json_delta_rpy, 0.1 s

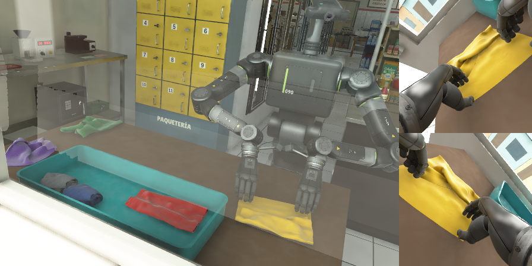R 492 -34 825, 3 1 -100, 94 34 3, 40, tips 15 19 124, 21 74 125, 4 74 125, -13 74 122, -28 77 109. L 445 144 824, 3 0 -100, -100 -7 -2, 39, tips 15 -20 124, 21 -74 125, 4 -74 126, -12 -75 122, -28 -77 109. Base. Camera 1489 221 1463, -83 -40 -38, -46 88 9

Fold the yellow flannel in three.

{"right": {"position": {"x": 0.0, "y": 0.0, "z": -2.0}}, "left": {"position": {"x": 0.0, "y": 0.0, "z": -3.0}}}
